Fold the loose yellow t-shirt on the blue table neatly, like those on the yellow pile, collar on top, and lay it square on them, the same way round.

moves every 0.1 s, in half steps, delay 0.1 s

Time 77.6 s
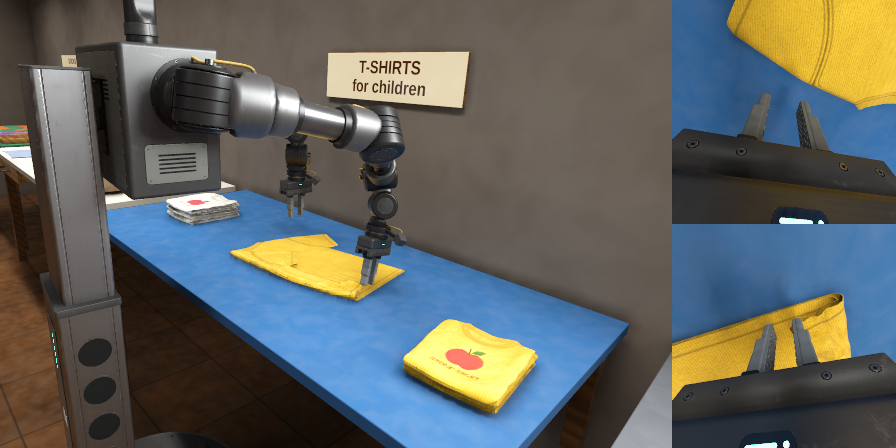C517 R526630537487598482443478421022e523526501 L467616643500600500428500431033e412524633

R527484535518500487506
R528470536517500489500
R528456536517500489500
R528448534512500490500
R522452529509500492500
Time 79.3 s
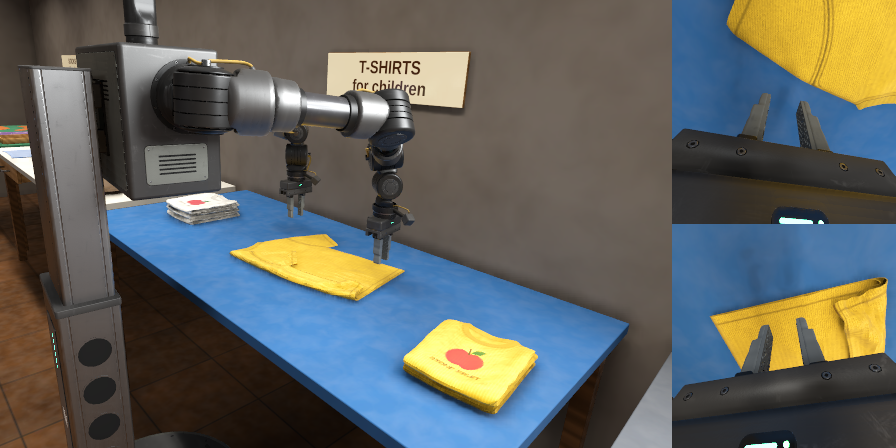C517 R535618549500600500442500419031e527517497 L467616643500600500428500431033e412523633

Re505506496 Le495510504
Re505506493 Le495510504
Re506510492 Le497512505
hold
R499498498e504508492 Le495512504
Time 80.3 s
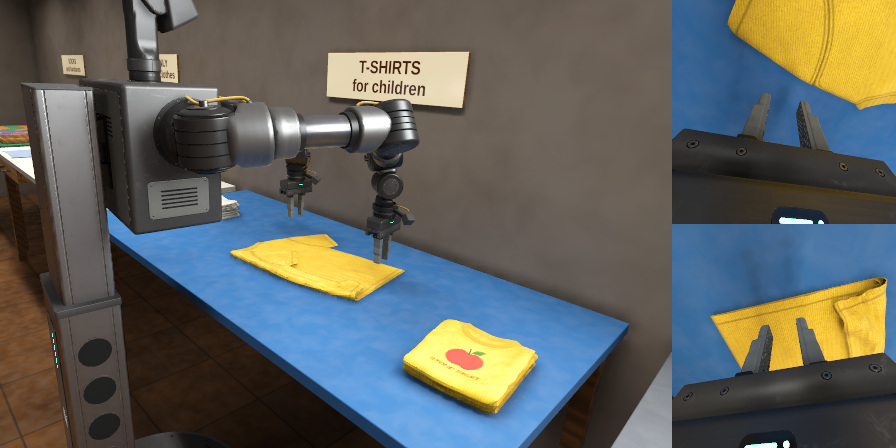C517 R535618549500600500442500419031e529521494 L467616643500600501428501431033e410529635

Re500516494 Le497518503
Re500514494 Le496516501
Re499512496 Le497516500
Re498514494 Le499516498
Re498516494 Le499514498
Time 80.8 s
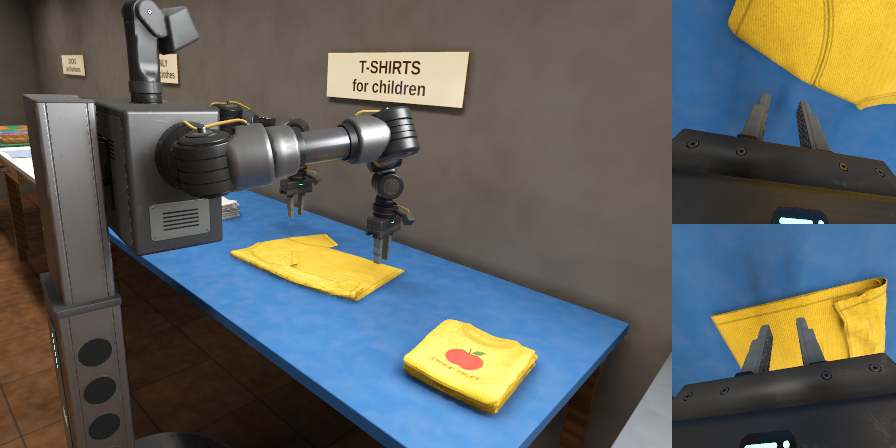C517 R535618549500600500441500419031e529525493 L467616643500600500428500431033e409534636

Re498518494 Le499512498
R499500498e498516494 Le497508497
Re496514495 Le499508496
Re496514495 Le499506496
R500500500e497512497 Le499504496
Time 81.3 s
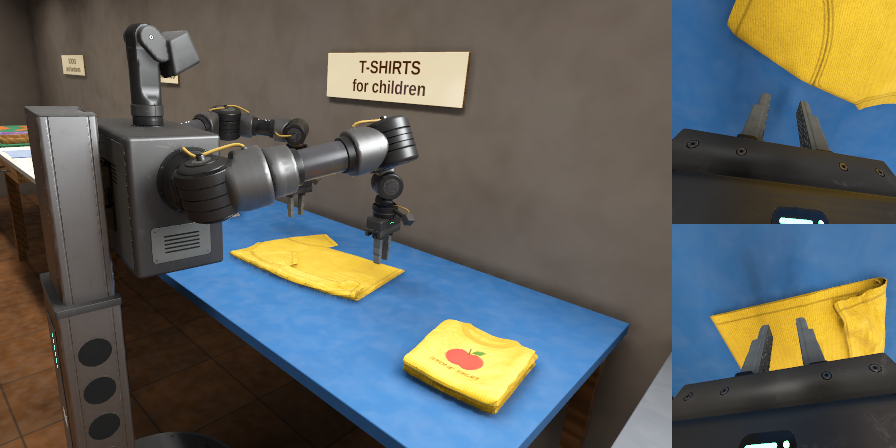C517 R535618549500600500442500419031e528529491 L467616643500600500428500431033e409536635

Re499508498 Le500502497
R500502500e499506498 L500502500e500504497
Re499506498
hold
hold
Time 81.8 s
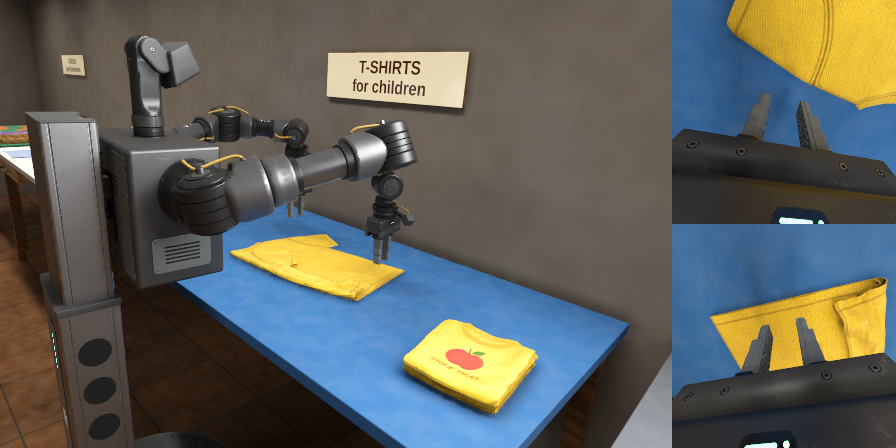C517 R535618549500600500441500419031e528531491 L467616643500600500428500431033e408537635

hold
hold
R505504506 L509504498500498500500
R511506517e490498519 L517508499500496500500e518496487
R515510524e485500528 L526514499500494500500e529492481
R519510529 L530514501500492500500e533490477
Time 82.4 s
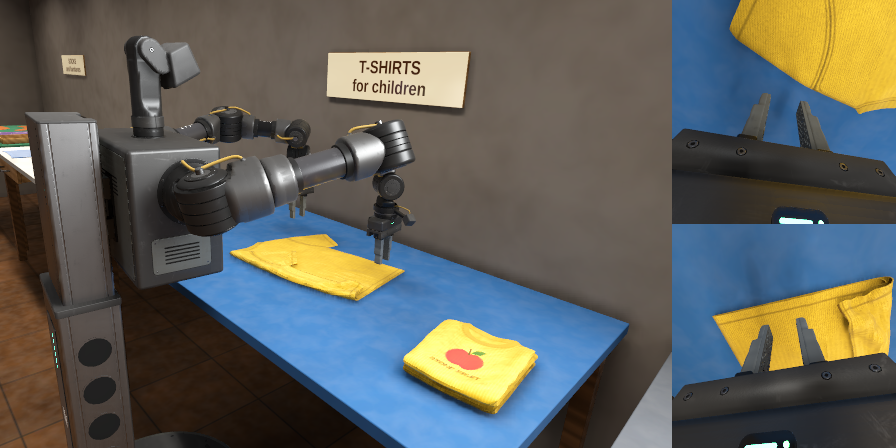C517 R537619551500600500442500419031e527531493 L469617643500600500429500429033e410537634

R520512530 L536514499500492500500e538494473
R524514532 L538516499500492500497e541498471
R524514535 L540518498500490500500e544502468
R525514536 L541520499500490500500e547508466
R525514536 L541518499500492500500e546512464
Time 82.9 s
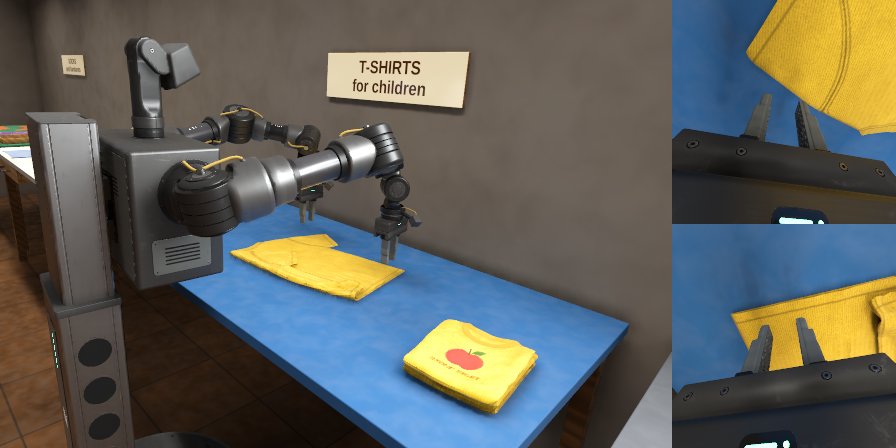C517 R542622559500600500441500419031e522534502 L479621642500600500435500424030e420536627

R524514535 L538518499500492500500
R521514532 L537516498502492499500
R522512529 L534514500502492499500
R518510524500502500500 L528512500500494500500
R514508520 L523510499500494500500
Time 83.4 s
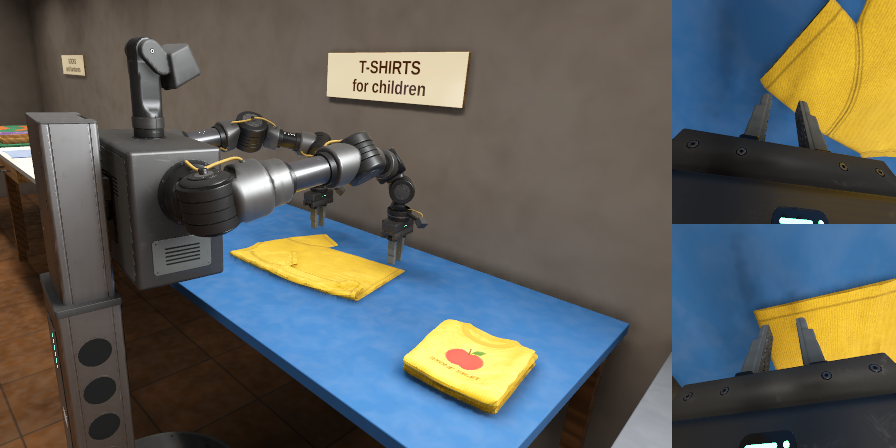C517 R548625567500600500441500419031e513542515 L488625642500600500440500420030e431541618

R509504514 L514506498
hold
L500500500
hold
hold
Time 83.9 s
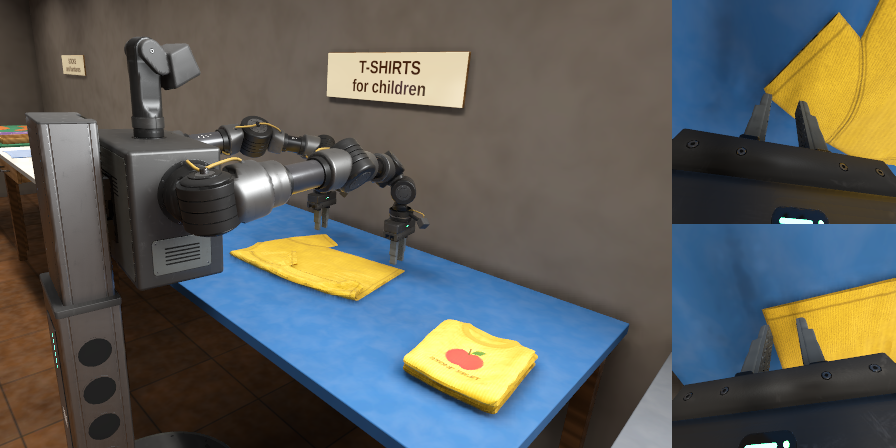C517 R549626570500600500441500419031e508546521 L490626642500600500442500419030e436544613

R503506500500498500500 L503508500
R503514500 L503514500
R504522499 L504522499
R507524499 L506522500
R507524499 L504524499
R506518500 L504520499
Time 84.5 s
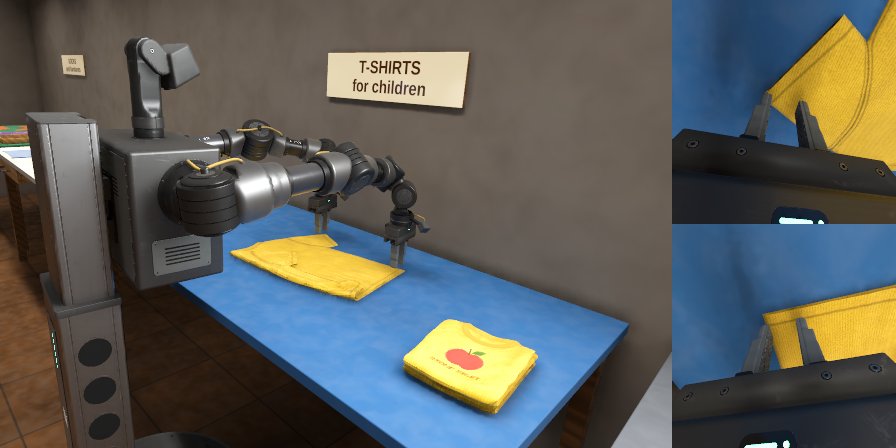C517 R550630570500600500442500419031e508549521 L491630642500600500442500419030e437547612

R501510502 L503512500500502500500
hold
hold
hold
R500502500 L499500498
R500504500 L499502498
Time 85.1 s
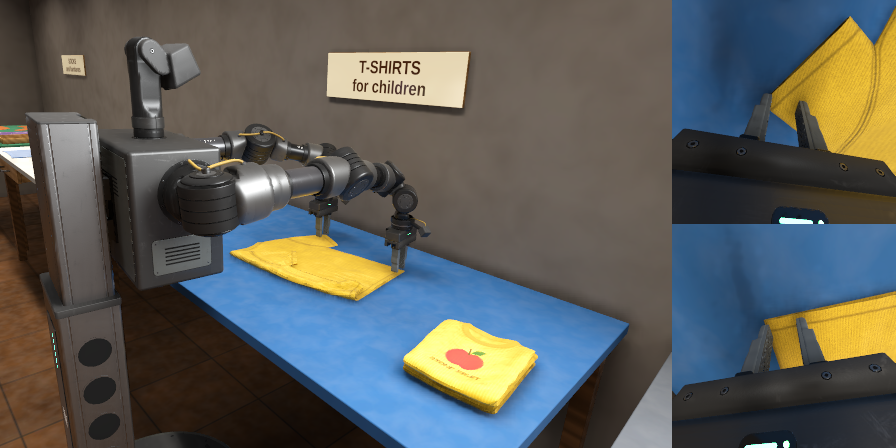C517 R551632570500600500442500419031e507552522 L492632642500600500441500419030e439550611

R500506500 L500504500
R500506500 L500506500
R500506500 L500506500
R500504500 L500506500
R500504500 L500506500
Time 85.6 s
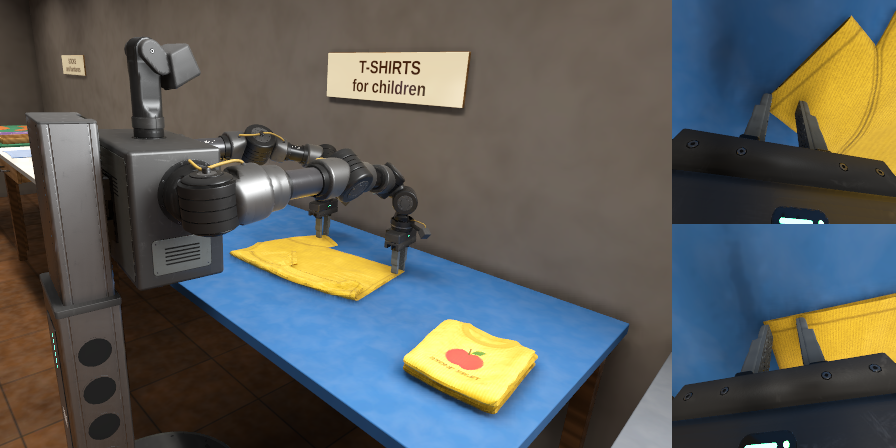C517 R551634570500600500442500419031e507553522 L492633642500600500441500419030e439550611

R500506500 L500506500
R500508500 L500506500
hold
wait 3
R500508500
R500508500500500500493 L500506500501500502493
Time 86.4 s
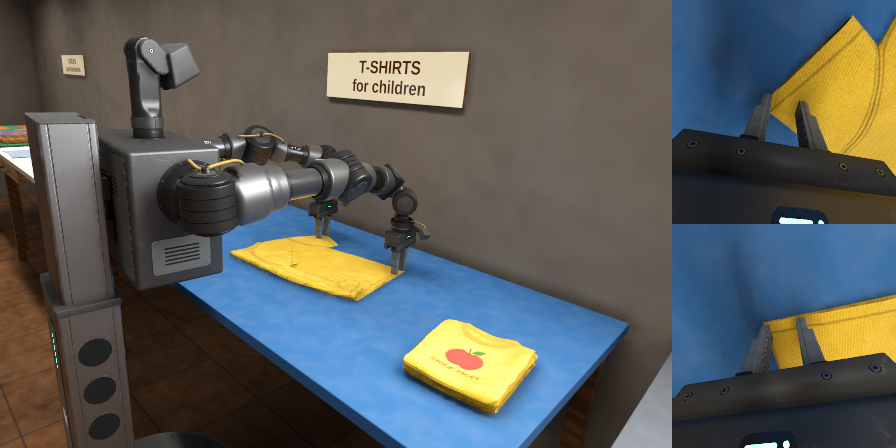C517 R551634570500600500442500419031e507554522 L492634642500600500441500419030e439551611

R499508498 L499506498
R497508497500500500490 L497506497500500500490
R497508497 L497506497
R497508497500500500493 L497506497498500501494
R497506497 L496508495
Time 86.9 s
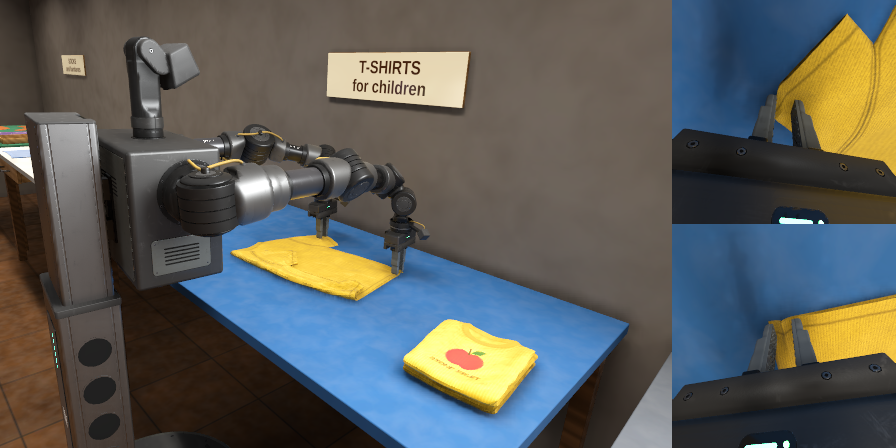C517 R550634569500600500442500419015e508553521 L491634642500600500441500419015e438550612

R499506496501500502496 L498508494500500500495
R498508494 L498506494500500500500
R496508495500500500497 L496508495500500500497
R496506495 L496508495
R498506494 L496508495
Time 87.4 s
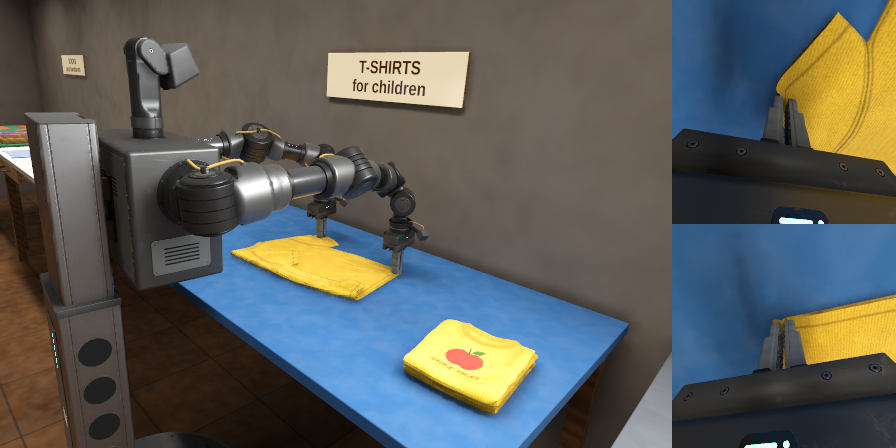C517 R550634568501600501442501419006e511551519 L491634640501600501441501419005e436549614

R498508494 L496506495
R498508494 L496508495
L496508495
hold
R499506498
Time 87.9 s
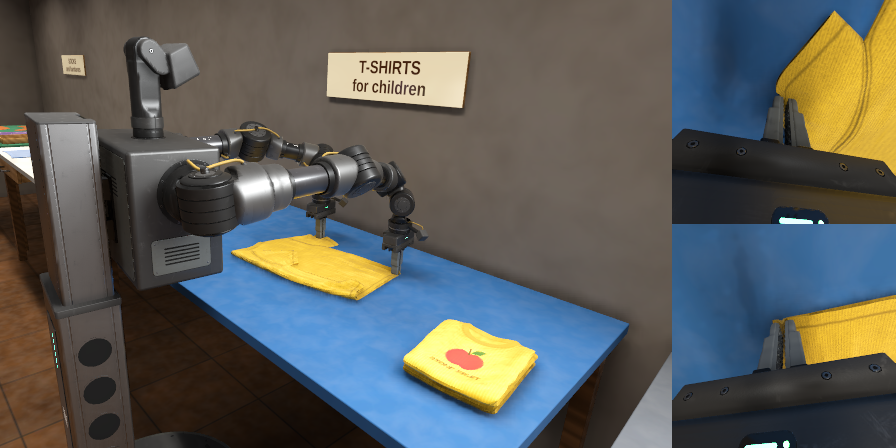C517 R549634567501600501442501419006e512550517 L490634640501600501441501419004e435548615

hold
R499508498
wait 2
R500504497501500502500 L497498497
R499500496503500500500 L495488491
R498496494506500498500 L493478488502500499500
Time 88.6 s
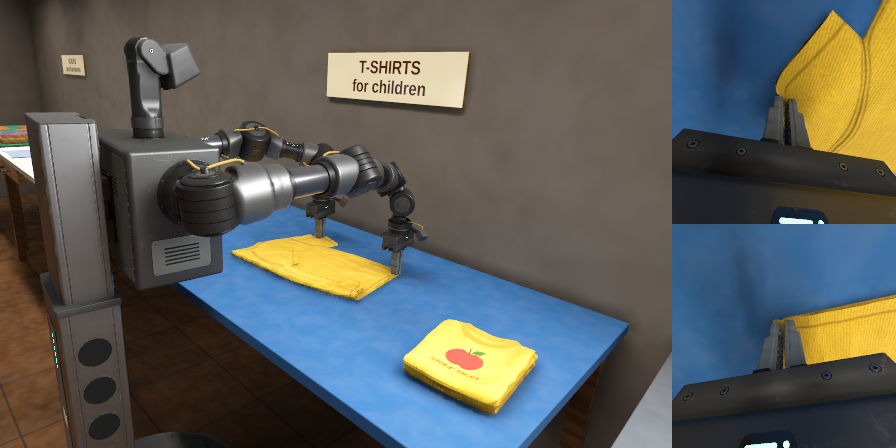C517 R549634567500600501442501419006e513549517 L489634639500600500441501419004e434548616

R496490493507500496500 L491470486504500499500
R496484493508500494500 L487464485506500498500
R495482494509500492500 L485464479505500496500
R494482492510500494500 L482464476505500496500
R494482492512500493500 L480464473505500496500e464460522
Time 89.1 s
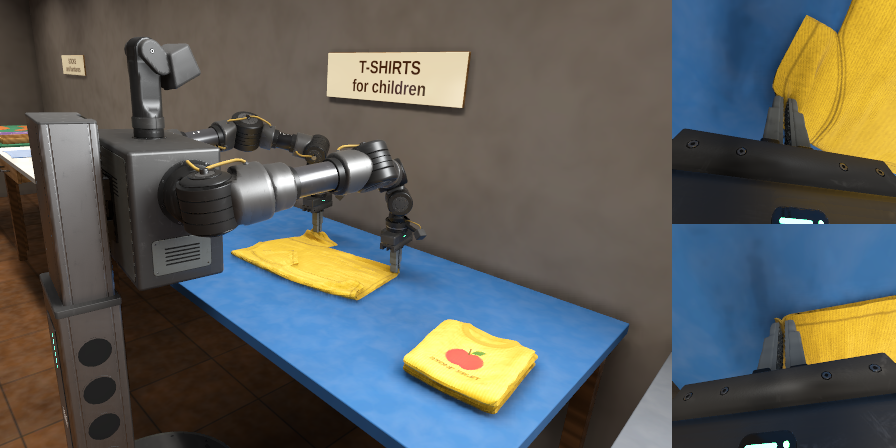C517 R548631566505600507442509419006e520544507 L487626635503600504441505419004e428541621

R492482491512500493500 L479462468506500495500e466452518
R493482488512500493500 L475462464506500495500e463456518
R491482486512500493500 L472466461506500495500e466464516
R488484486514500491500 L468468459506500495500e469462510
R488486486514500491500 L467472455507500496500e474456503
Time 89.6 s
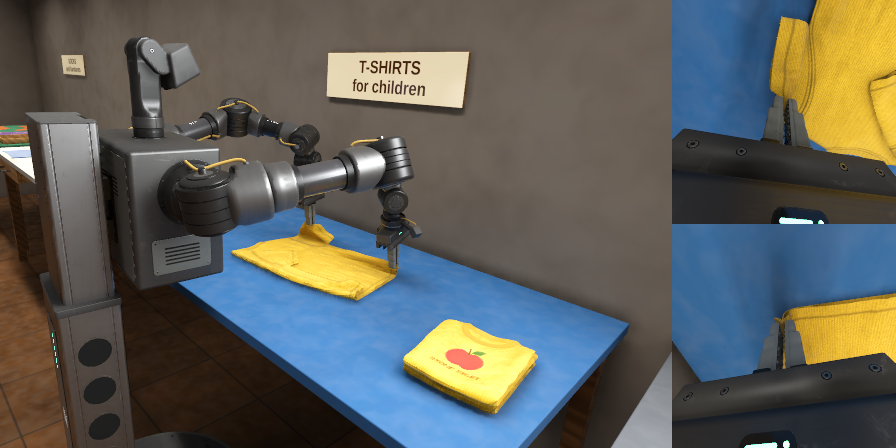C517 R546627563512598518443521421005e528540494 L481617627507599510442512420004e419531626

R489488483514500491500 L464474452507500496500e474460503
R490490482512500490500 L463480447506500495500e480472504
R489492483512500490500 L463486447506500495500e483476501
R487494485514500491500 L462492448506500495500e491468492
R487496485514500491500 L461498447507500496500e497466487
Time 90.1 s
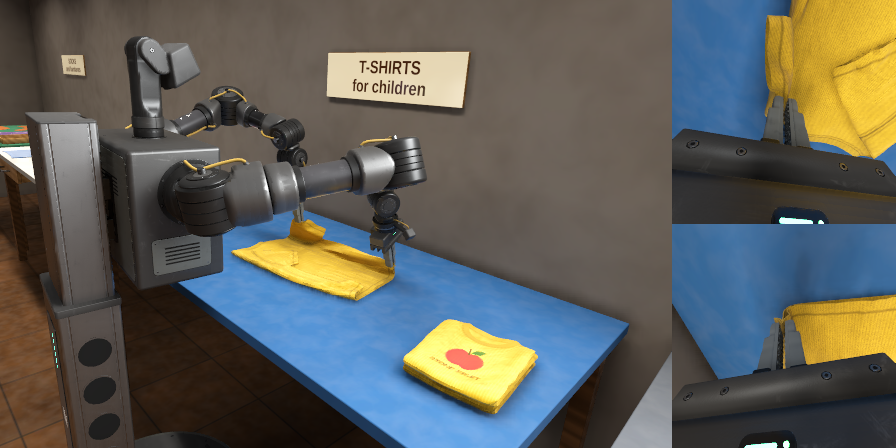C517 R543624559520594529445535424005e533538483 L472612614512598516443520421004e413522627

R489498481514500491500 L462502446509500495500e503476487
R490500482514500491500 L462506448509500495500e510486487
R490502485514500491500 L466512453506500495500
R488504486512500490500 L467516455506500495500
R490506488512500490500 L470522458506500495500
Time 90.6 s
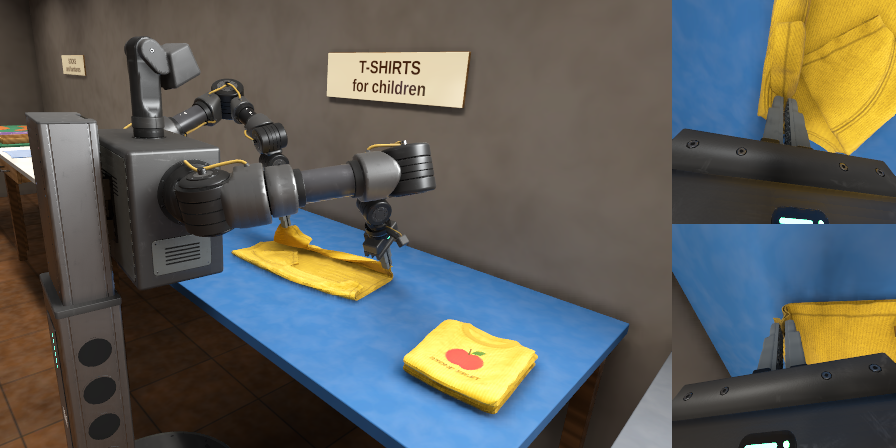C517 R541624555528588539448548429005e536539474 L463613602516596523444528422004e414517624

R490508488512500493500 L472524461506500495500
R493508488512500493500 L476526465506500498500
R494508490511500491500 L478526471506500498500
R494508492511498491500 L481526474506500498500e537498466
R495508494510500494500 L484526477505502496500e536490459
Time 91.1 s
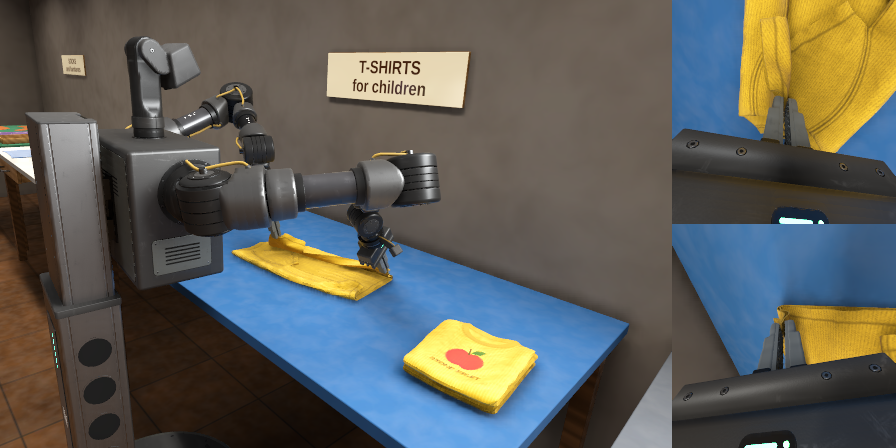C517 R539626552534581548452559434005e538543467 L456619593520594528445534424004e422519619

R495508494509500495500 L487522482505500496500e534494463
R496506493508500494500 L489520483505500496500
R497506497506500495500 L490520488
R497508497506500495500 L492520491503500497500
L495512494
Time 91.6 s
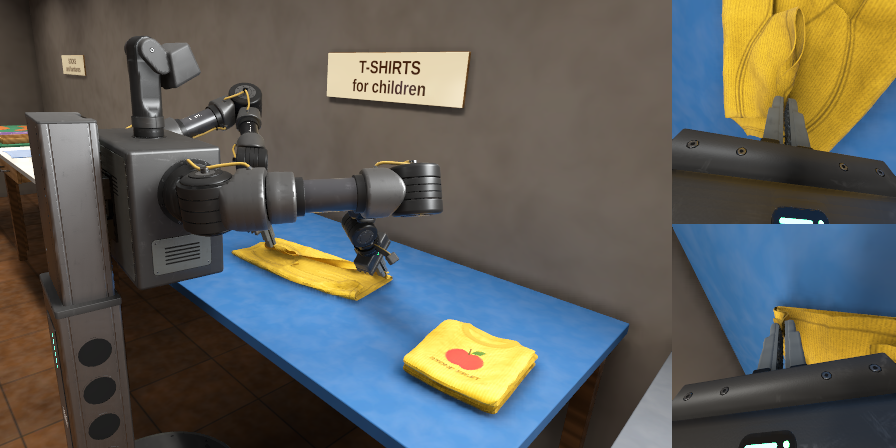C517 R538627551538576553455565439005e539547464 L453625589522592531446539425004e430520611

L497504497
hold
hold
hold
hold
